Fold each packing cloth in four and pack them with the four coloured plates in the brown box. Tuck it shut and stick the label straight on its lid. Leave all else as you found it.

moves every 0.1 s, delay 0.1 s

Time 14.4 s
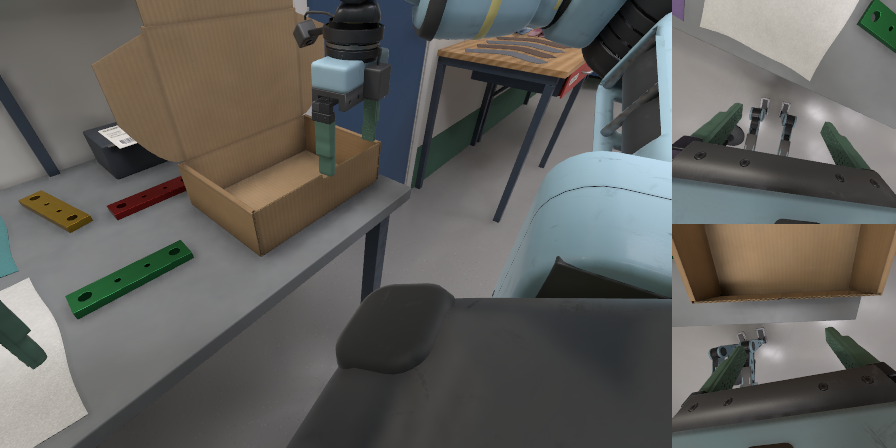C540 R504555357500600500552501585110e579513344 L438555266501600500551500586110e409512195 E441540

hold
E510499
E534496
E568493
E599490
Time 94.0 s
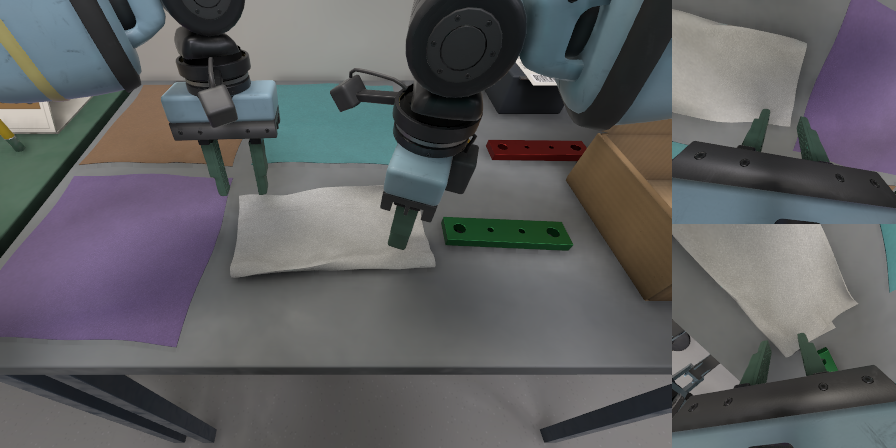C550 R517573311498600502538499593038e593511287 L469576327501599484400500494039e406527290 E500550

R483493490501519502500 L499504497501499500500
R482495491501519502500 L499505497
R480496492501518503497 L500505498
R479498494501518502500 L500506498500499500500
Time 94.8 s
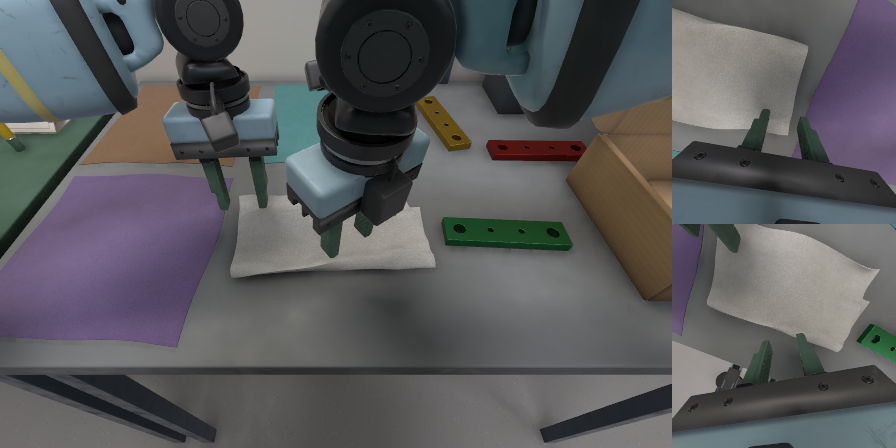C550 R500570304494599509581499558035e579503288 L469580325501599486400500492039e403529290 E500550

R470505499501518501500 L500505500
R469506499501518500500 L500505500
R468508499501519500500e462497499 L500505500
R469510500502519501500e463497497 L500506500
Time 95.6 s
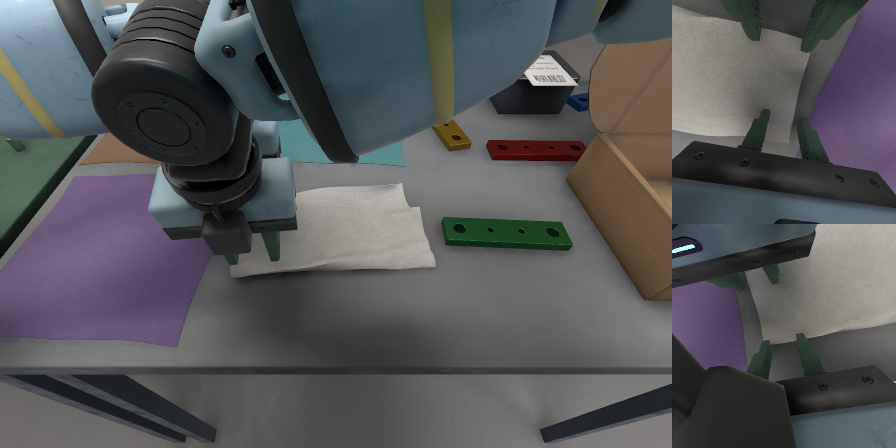C550 R473579303500599514600499509035e547504288 L469585324501599486400500492039e403532290 E500550

R497516501 L500503500
R500508500
R500503499
hold
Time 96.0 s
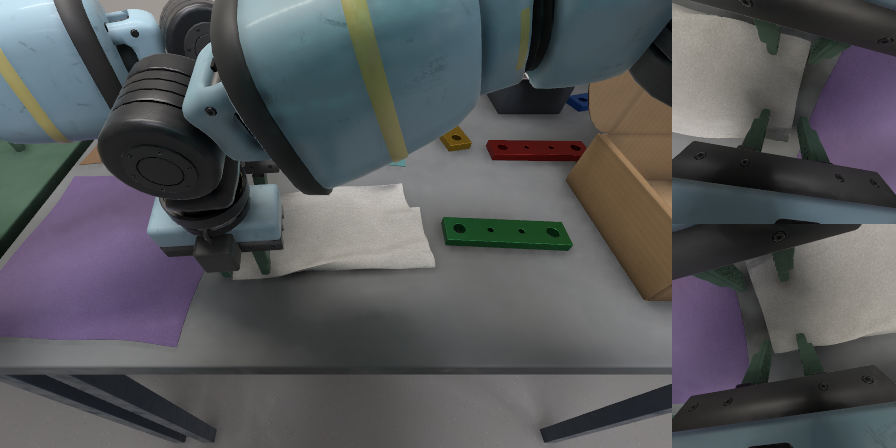C550 R471584304499599514600499508035e545507289 L469586324501599486400500492039e403532290 E500550

hold
hold
hold
L500501500500499501497
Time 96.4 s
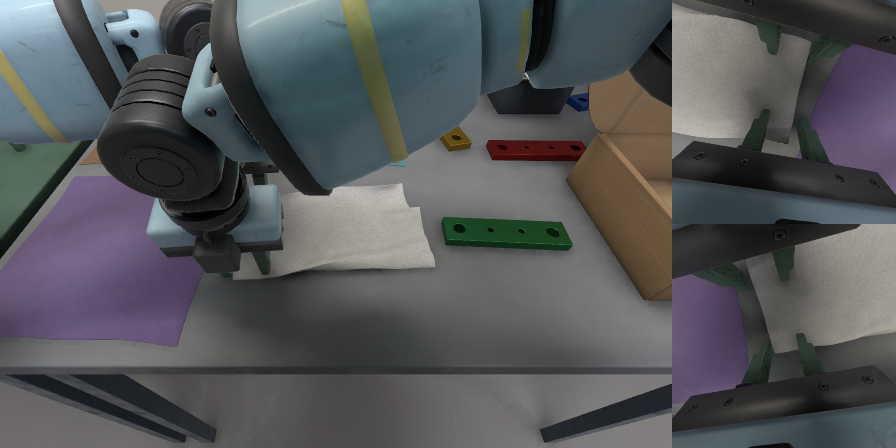C550 R471584304499599514600499508035e545507289 L469586324502599486400500492039e403532290 E500550

hold
L500501500500500500500
R500502500500500500495 L500501500500500500494
R500502500500500500492
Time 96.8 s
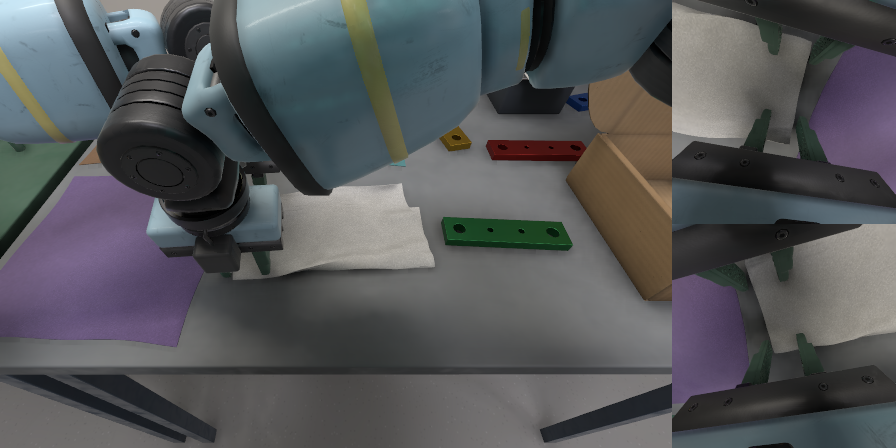C550 R471584304499599514600499508035e545507289 L469586324501599486400500491036e403532290 E500550

hold
hold
R500502499499499501497 L500501501500500500494
R500502499499499501495
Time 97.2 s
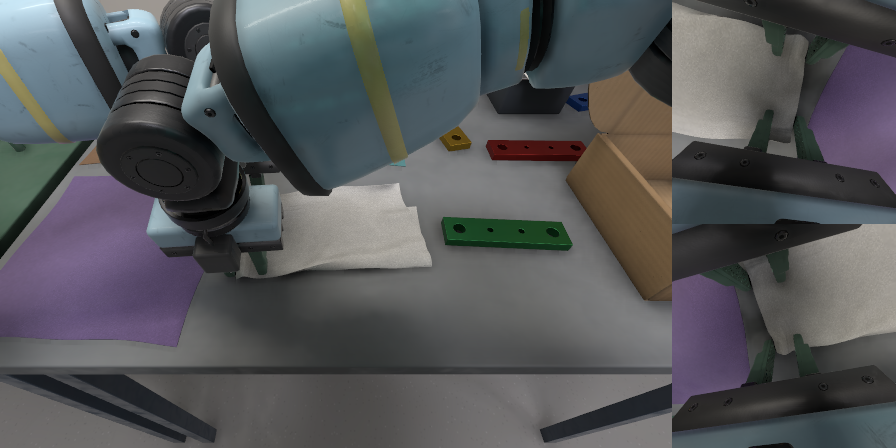C550 R471584304500599514600499508028e545506289 L469586324501599486400500491030e403532290 E500550

R500502500500500500500
L499501500
hold
hold
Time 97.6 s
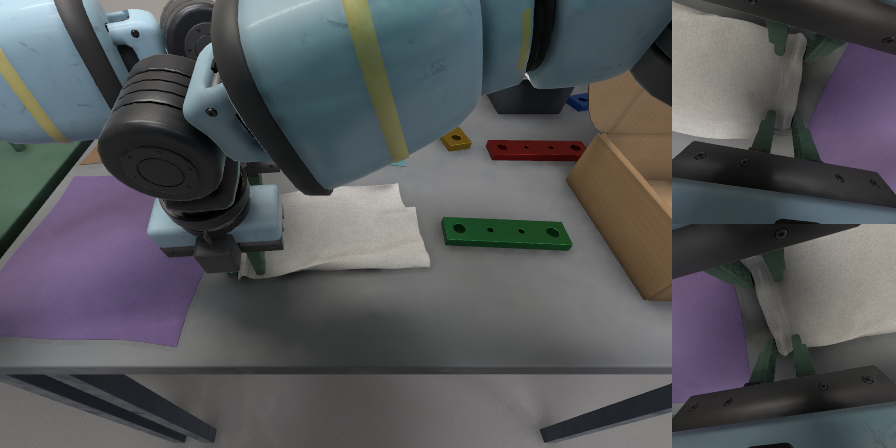C550 R471584304499599514600499508023e545507289 L469586325501599487400500491024e403532290 E500550

R500502500500500500493 L500501500500500500490
L500501500500500500490
hold
L499501500499500501504
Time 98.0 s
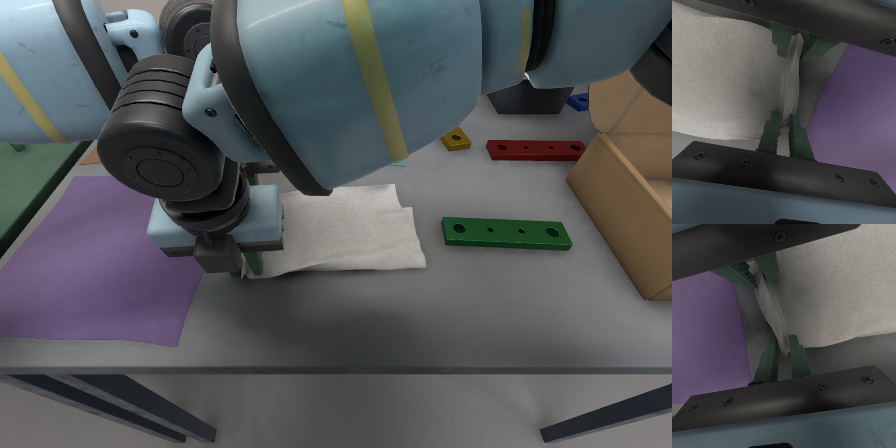C550 R471584304500599514600499508016e545506289 L469586324502599487400500491014e403532290 E500550

R499502500499499501492 L499501500499500501493
R499502500499499501492 L500501501500500500491
R500502499500500500500 L500501501500500500491
L500501500500500500495
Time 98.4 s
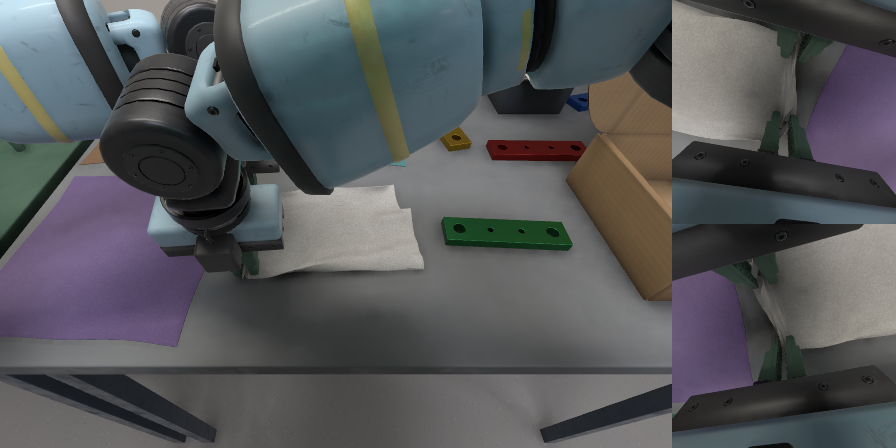C550 R471584304499599514600500509008e545507289 L469586324501599486400500491009e403532290 E500550

hold
hold
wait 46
L500496501500500500517
L499491500501500500528e501492500
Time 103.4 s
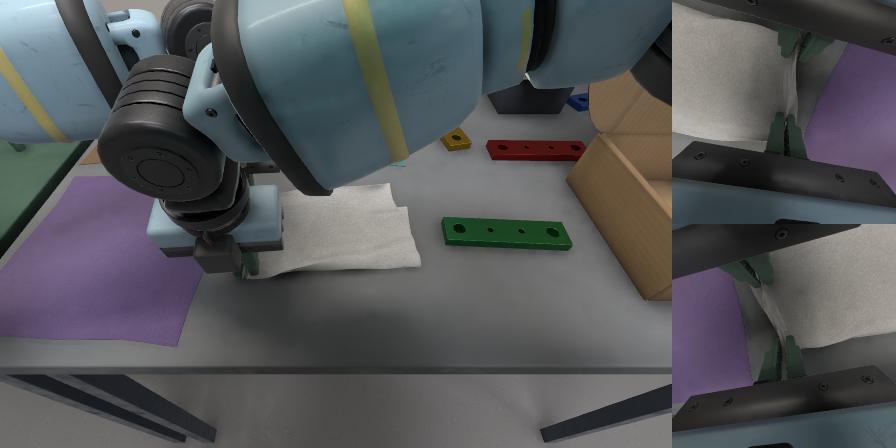C550 R471584304499599514600500508008e545507289 L469586324501599486400500491003e403532290 E500550

Re499498499 L499484500e499488498
L499482499501500500511
R500502500 L503486499502500500500
L505494499502500500500
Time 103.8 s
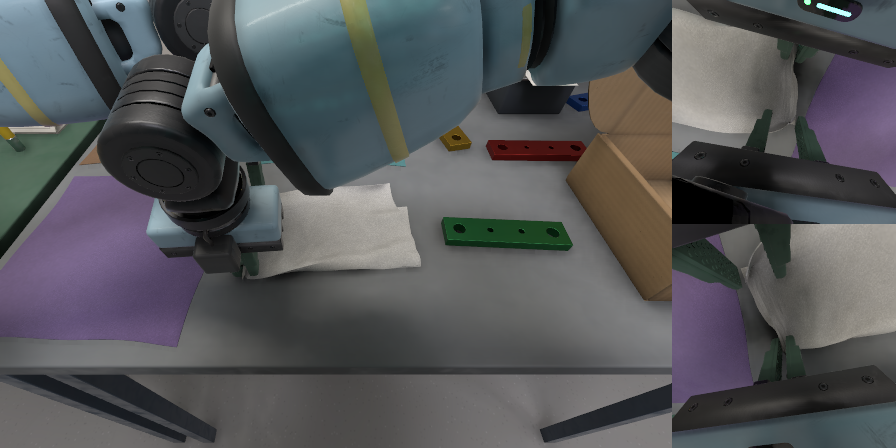C550 R471584303499599514600500508008e545506289 L469580324501599488400500491033e403529289 E500550

L505497500
hold
L500500500
hold
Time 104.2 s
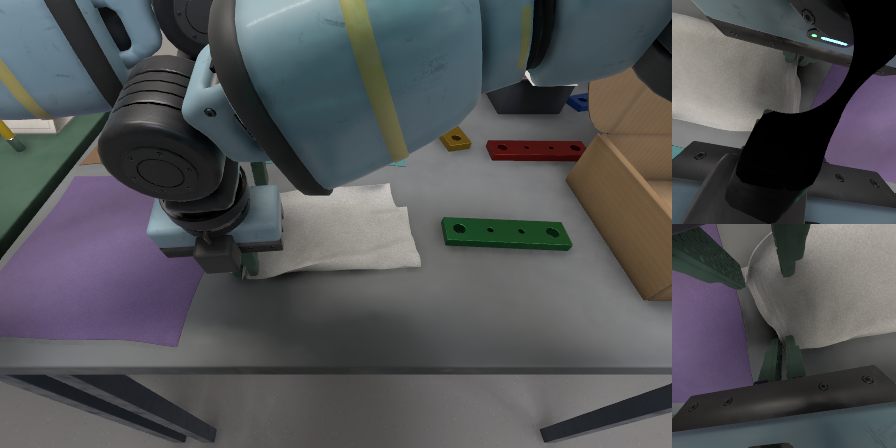C550 R471584303499599514600500508008e545506289 L470578324501599489400500491033e404528290 E500550

hold
L500506500502500500500
L501511501503500500500
L501513501503500500500
L501514501503500501500
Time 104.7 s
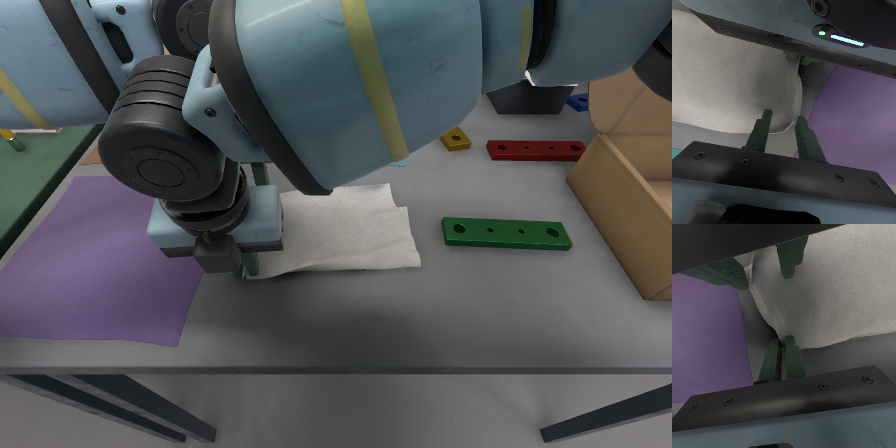C550 R471584303499599514600500508008e545506289 L471582324501600493400500491033e403529289 E500550

L500514500
L500512500
L500508500
hold
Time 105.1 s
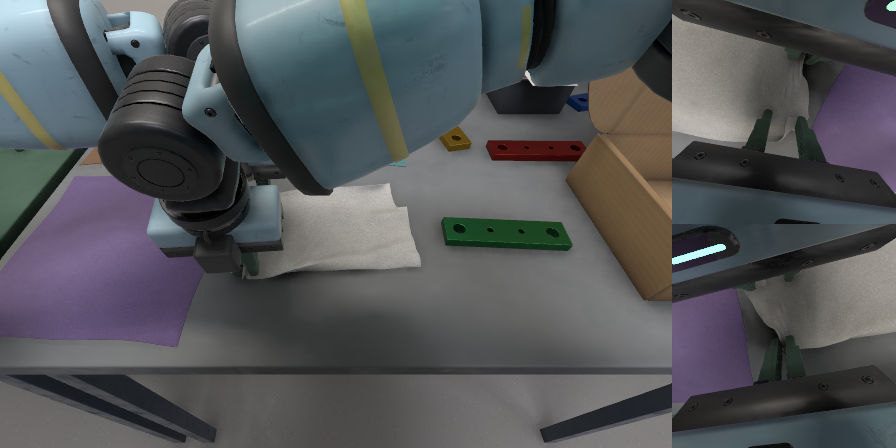C550 R471584304499599514600500508008e545506289 L471586324500600495400500491033e403531290 E500550

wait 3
L500503500500500500492
hold
L499503500500500499492
hold
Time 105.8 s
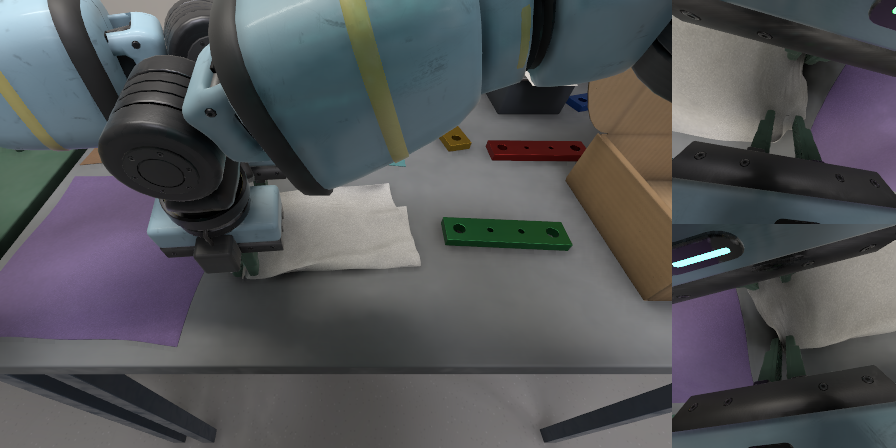C550 R471584304499599514600500508008e545506289 L471586324500600495400499491026e403531290 E500550

hold
L500503500499500500495
hold
hold
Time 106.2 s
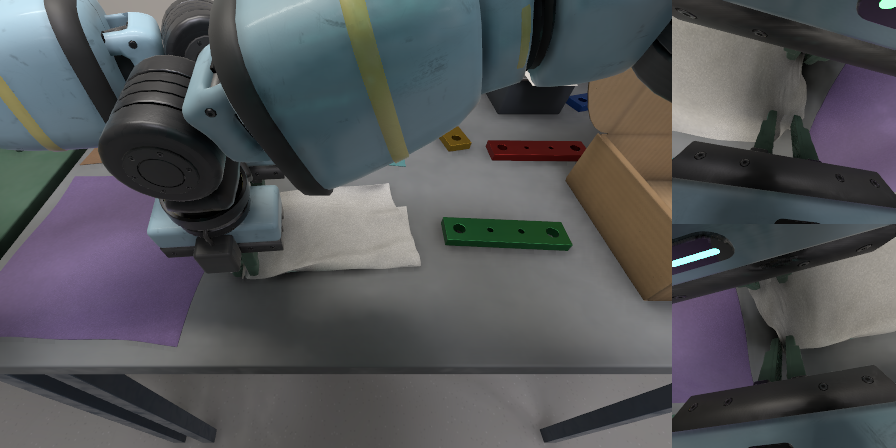C550 R471584304499599514600500508008e545506289 L470586324500600495400500491021e402531290 E500550

hold
L501503500500501500492
hold
L500503500500500500500
hold
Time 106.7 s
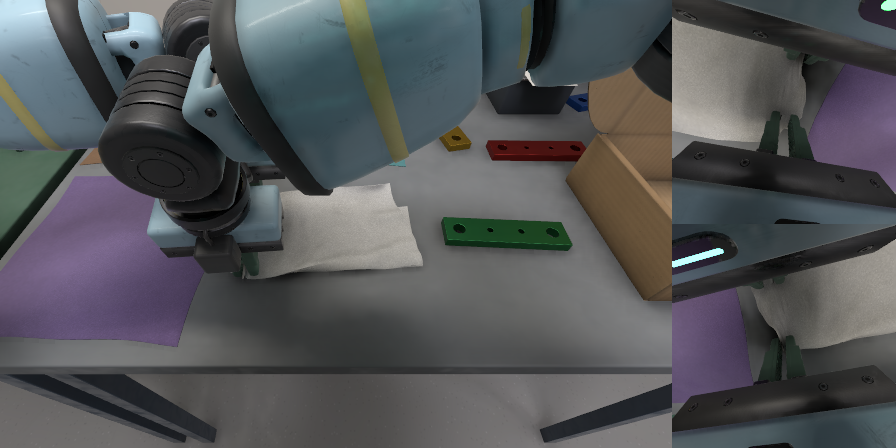C550 R471584304499599514600500508008e545506289 L471586324500600495400500492013e402531290 E500550

L500503500500500500503
L500503500500500500493
L500503500499500500492
L500503500499500500495
hold
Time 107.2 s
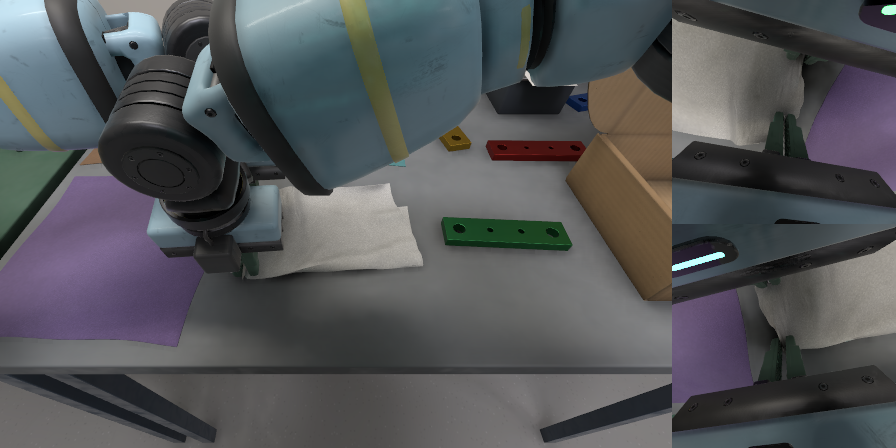C550 R471584304499599514600500508008e545506289 L471586324500600495400500492005e402531290 E500550

hold
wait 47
R501498500 L500499500499500500500
R501494500 L500495500
R501492500 L501492500498500500500e502493500
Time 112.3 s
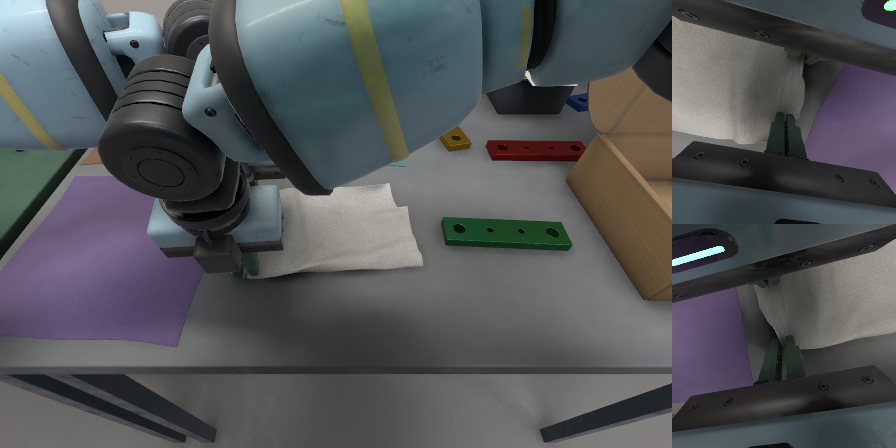C550 R471584303499599514600500508008e545506289 L471586324500600495400500492002e403531290 E500550

R501491500 L502491500
R502491500 L502490500499500499500
R501492501 L501491500498500499500
R501495500
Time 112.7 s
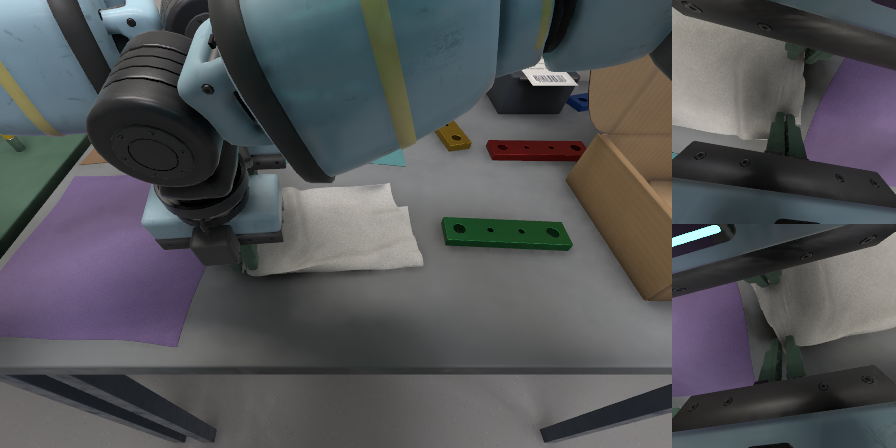C550 R472580303499599514600500508008e547504288 L471581324501600492400500492002e404529290 E500550

R500498500 L500499500
hold
hold
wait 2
R500506499500500500497
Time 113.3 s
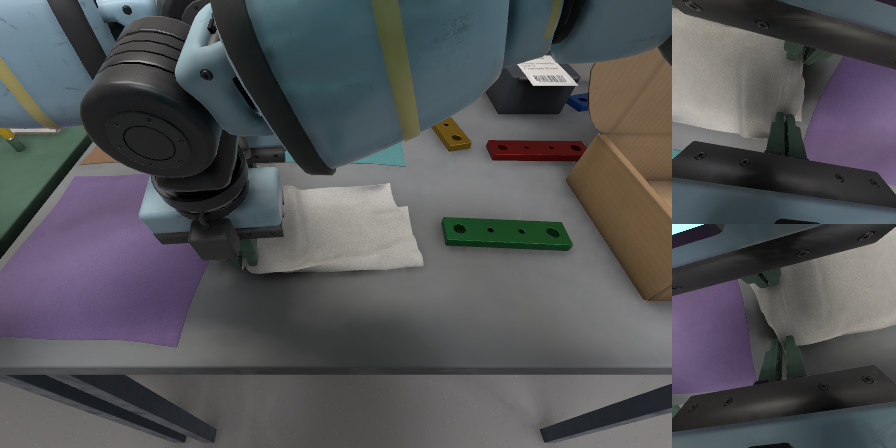C550 R472579303499599514600500508008e547504288 L471581324501600491400500492002e404529290 E500550

R500512498500500500510
R500510498
R500504500500500500524
hold
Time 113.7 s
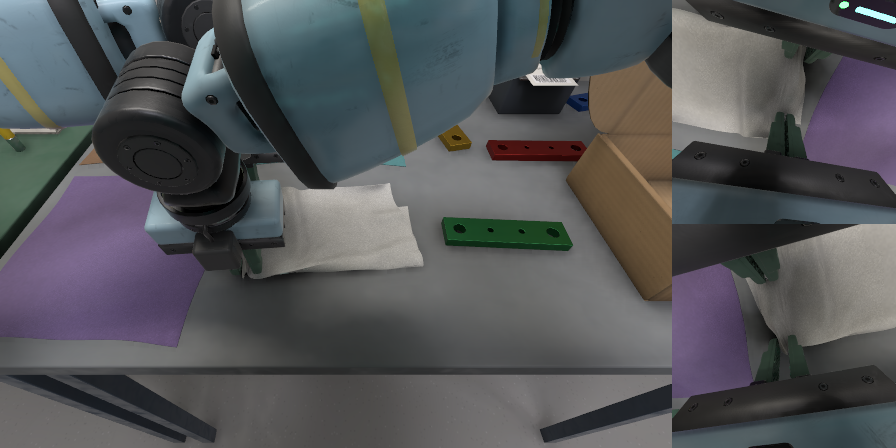C550 R472583303499599514600500508024e546505289 L471581324501600491400500492002e404529290 E500550

hold
hold
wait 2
R500492499
R500484498500498500503e503491496
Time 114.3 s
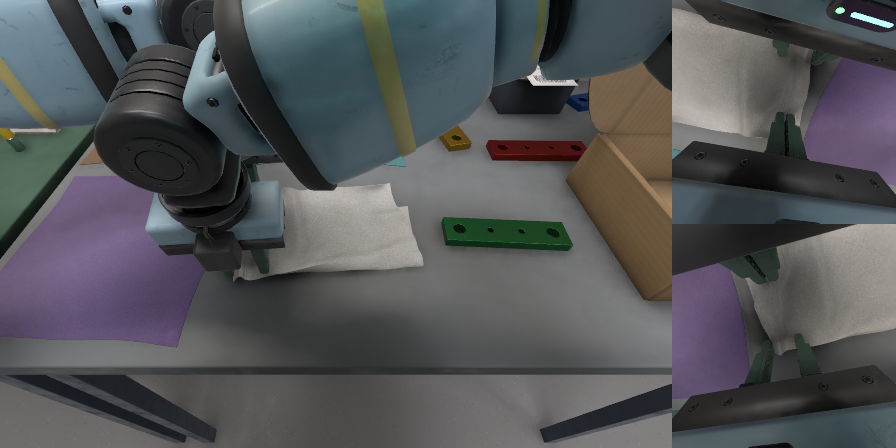C550 R472581303499599514600500509030e546505289 L471581324501600491400500492002e404529290 E500550

R501477498500495500500e505488495
R502475498500492500500e508489496
R508479501499488500500
R515485503498484499500
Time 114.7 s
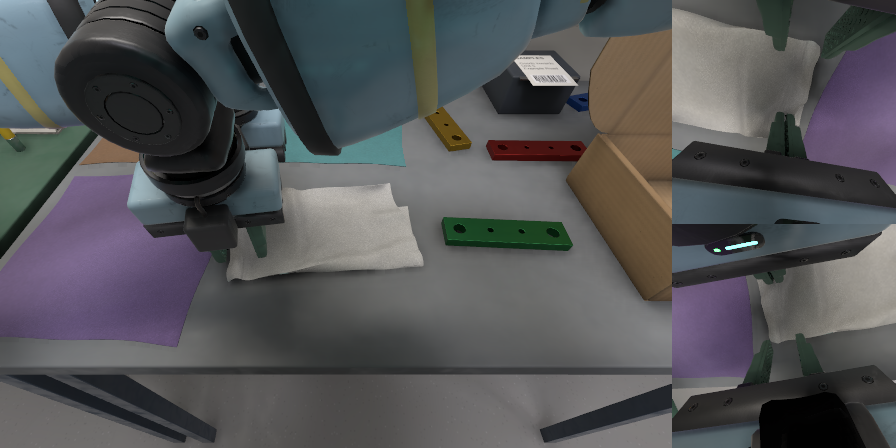C550 R473573302498599514598500518033e549501287 L471581324501600491400500492002e404529290 E500550

R523490505498482499500
R529491506499481499500
R534493507499482500500e536501501
R535494508499482499500
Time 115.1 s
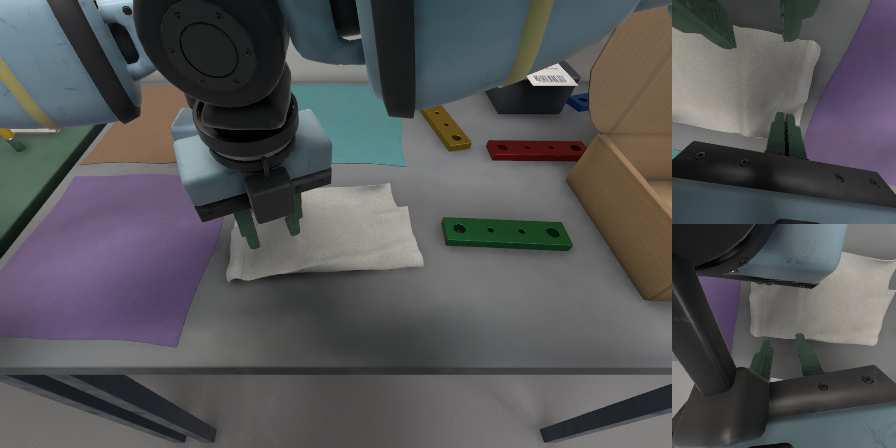C550 R484568305496599511590499544033e560502289 L471581324501600491400500492002e404529290 E500550

R534495509499482499500
R532497509498482499500
R529499508498482499500
R524500508499482499500
